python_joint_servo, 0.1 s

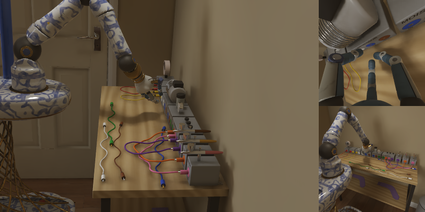R joints -8 40 -19 115 -74 -37 -132, 625 50 78, 56 36 -75, -64 -39 -66, 24, tips 0 -32 146, 11 7 147, -12 7 147. Torso joints 532. Base. Camera 420 -1585 660, 13 93 -35, 99 -11 6
arm.servo_j([-0.134, 0.691, -0.336, 2.000, -1.289, -0.654, -2.306])
arm.gripper.move(0.024)
arm.move_thumb(0.000, -0.032, 0.146)
arm.move_index(0.011, 0.007, 0.147)
arm.move_middle(-0.012, 0.007, 0.147)
torso.move(0.532)
base.move(0.000, 0.000, 0.000)

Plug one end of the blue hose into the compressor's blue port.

arm.servo_j([-0.008, 0.747, -0.369, 1.875, -1.559, -0.785, -2.218])
arm.gripper.move(0.023)
arm.move_thumb(0.000, -0.033, 0.147)
arm.move_index(0.012, 0.007, 0.147)
